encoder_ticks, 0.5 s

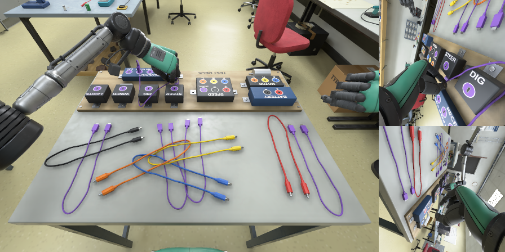R joints 126 104 -114 113 139 -54 -133, 476 -345 132, 80 21 -56, -26 97 0, 12, tips 15 27 124, 15 66 125, 7 43 74, -10 40 66, -21 39 60. L joints 78 23 -55 60 92 -72 -90, 664 65 45, 42 -12 -90, 29 96 1, 0, tips 15 -41 125, 17 -51 125, 7 -44 69, -10 -40 61, -21 -40 54. Torso joints 198. Base. Head 0 40. Camera 162 0 399, 64 0 -77, 0 -100 0
3483,3233,746,3330,3625,1430,538,12,15,27,124,15,66,125,7,43,74,-10,40,66,-21,39,60,2939,2311,1423,2732,3098,1232,1023,0,15,-41,125,17,-51,125,7,-44,69,-10,-40,61,-21,-40,54,198,0,0,2048,2048,2502

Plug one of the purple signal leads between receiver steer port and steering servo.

3483,3233,746,3330,3625,1430,538,12,15,27,124,15,66,125,6,43,74,-10,40,66,-21,39,60,2970,2298,1430,2719,3098,1208,1039,0,17,-58,118,20,-34,118,7,-44,63,-10,-41,57,-21,-41,51,198,0,0,2048,2050,2501
